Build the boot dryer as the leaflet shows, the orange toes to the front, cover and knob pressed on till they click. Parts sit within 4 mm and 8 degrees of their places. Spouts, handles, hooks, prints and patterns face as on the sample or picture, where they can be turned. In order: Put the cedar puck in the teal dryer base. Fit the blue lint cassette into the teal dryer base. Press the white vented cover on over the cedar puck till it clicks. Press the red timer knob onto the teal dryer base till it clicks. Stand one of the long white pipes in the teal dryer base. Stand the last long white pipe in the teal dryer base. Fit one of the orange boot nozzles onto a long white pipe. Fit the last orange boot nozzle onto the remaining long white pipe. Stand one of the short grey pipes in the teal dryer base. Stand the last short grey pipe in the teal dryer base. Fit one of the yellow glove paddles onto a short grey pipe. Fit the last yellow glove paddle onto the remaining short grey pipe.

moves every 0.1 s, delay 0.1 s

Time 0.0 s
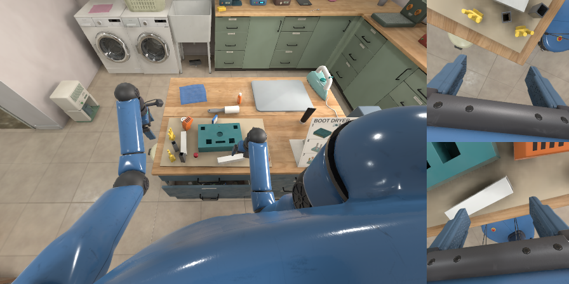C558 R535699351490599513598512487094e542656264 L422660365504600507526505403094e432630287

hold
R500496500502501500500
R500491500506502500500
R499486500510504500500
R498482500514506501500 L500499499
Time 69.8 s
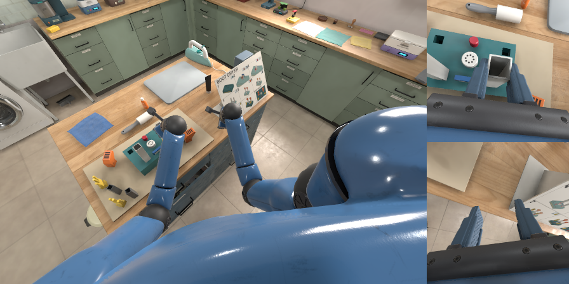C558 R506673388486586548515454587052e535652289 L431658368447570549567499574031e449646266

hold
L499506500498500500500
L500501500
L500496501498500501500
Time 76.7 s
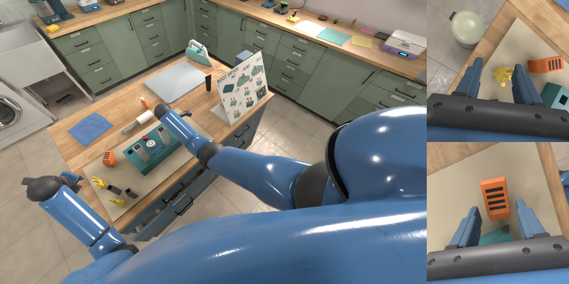C558 R458691381529594519554500416056e496626312 L349673302461587532535482592047e428654236

R502512502
R501506500500499500500
hold
R500500500
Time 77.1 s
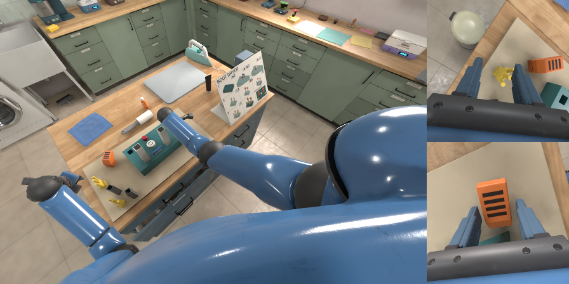C558 R459696382529594519555500416056e496625313 L349673302461587532535482592047e428654236

R500500500500500500460
R500499500500500500460 L500500500
R500499500500500500460
hold
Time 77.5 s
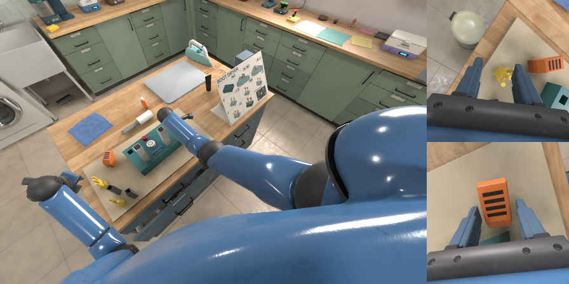C558 R459696382529594519555500417049e496625313 L349673302461587532535482592047e428654236

R500500500500500500460
R500500500500500500490
R500500500500500500490
R500500500500500500490
hold
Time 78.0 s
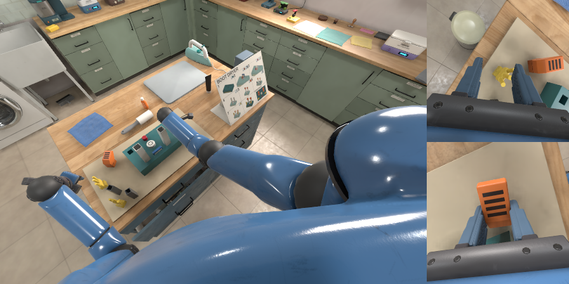C558 R459696382529594519555500417037e495625314 L349673302461587532535482592047e428654236

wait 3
R500489500
R500477500
R500465500
R500456499
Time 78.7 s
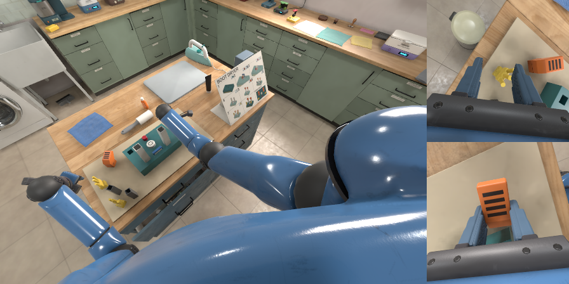C558 R459689382529594519555500417037e496626313 L349674302461587532535482592047e428654236

R500451499500499500500
R498450500500495500500
R491451502500484499500
R483452503500474499500
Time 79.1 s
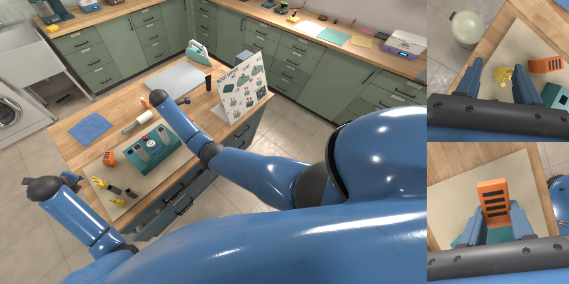C558 R458668382527594521561500421037e496627312 L349673302461587532535482592047e428654236

R474457501500469500500
R465462498500467500500
R459469494500466500500
R456475490500466500500
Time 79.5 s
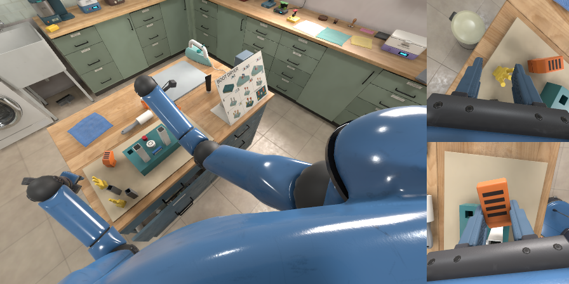C558 R445650382515594531591500458037e492623312 L349673302461587532535482592047e428654236

R455481484500467500500
R455486477501467500500
R458491470500466501500
R462495465500466501500
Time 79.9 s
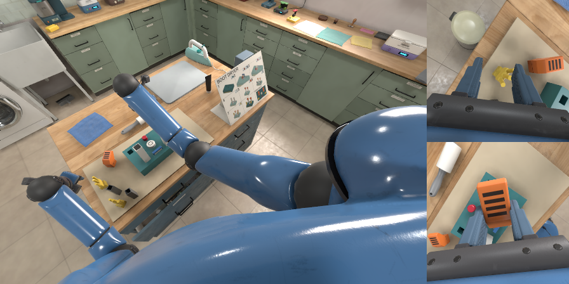C558 R425642373498594535600499509037e485619309 L349674302461587532535482592047e428654236

R468499460500466500500
R473503456500467500500
R479507455500469500500
R485511457500472500500
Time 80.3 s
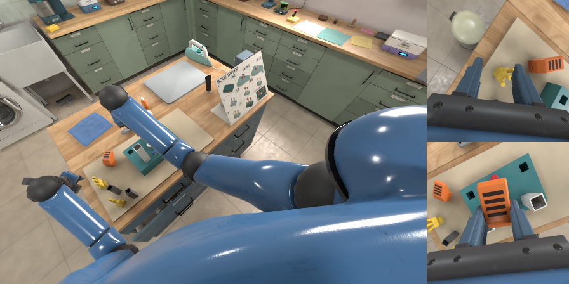C558 R411642355481594529582499557037e483623302 L349673302461587532535482592047e428654236

R491513468499482500500
R496513481499492500500
R499508492
hold
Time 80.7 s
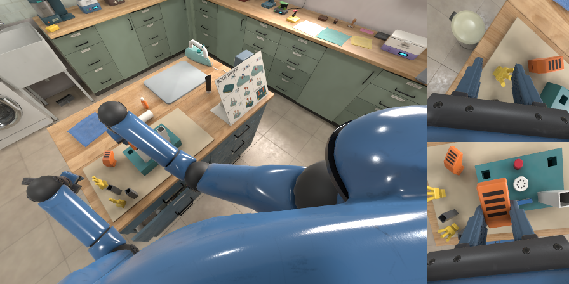C558 R408648343474594523567500575037e485628295 L349673302461587532535482592047e428654236

R501500501500500500500
hold
R501500500
R501502500
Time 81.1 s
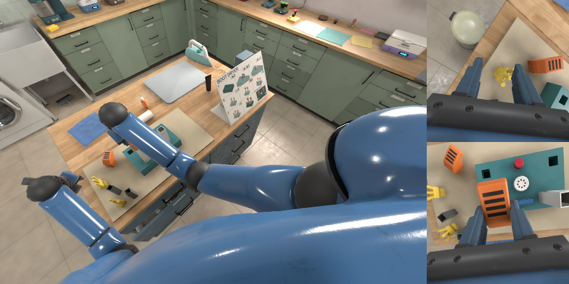C558 R408648343474594523567500575037e486629295 L349673302461587532535482592047e428654236

R501505500500500501500
R501506500
R501506500
R501508500500500499500
